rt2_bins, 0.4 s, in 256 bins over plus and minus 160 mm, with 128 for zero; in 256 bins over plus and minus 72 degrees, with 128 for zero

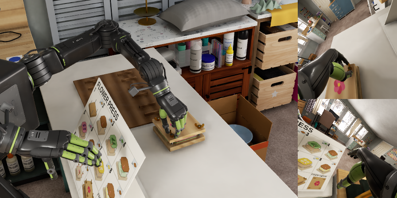R 451 -117 266, 36 21 -91, 78 46 42, 96, tips 15 -12 123, 21 106 124, 4 107 125, -13 107 122, -28 105 102. L 504 320 70, 0 0 -100, -95 31 0, 10, tips 15 -29 124, 15 -65 125, 7 -44 74, -10 -40 66, -21 -39 59. Base. Camera 918 -630 870, -39 75 -54, 90 44 -4

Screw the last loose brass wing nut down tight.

0 128 128 128 128 128 128 0 128 128 128 128 128 128 128 128 128 128 128 128 128 128 128 128 129 128 128 128 70 231 128 128 128 128 129 128 128 128 128 128 128 128 128 128 128 128 128 128
